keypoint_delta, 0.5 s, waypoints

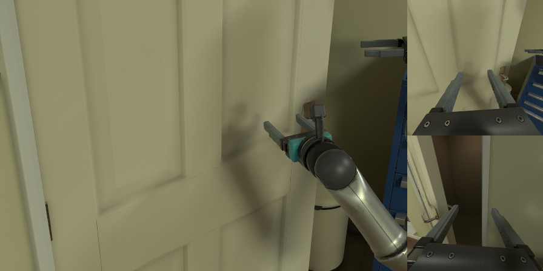R 434 728 1684, -99 7 8, 9 13 99, 80. L 162 688 1210, -28 13 95, 95 -8 29, 59. Camera 1869, 0 51 86, 100 1 0

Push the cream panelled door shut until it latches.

R500500500 L483483578473583463583575500
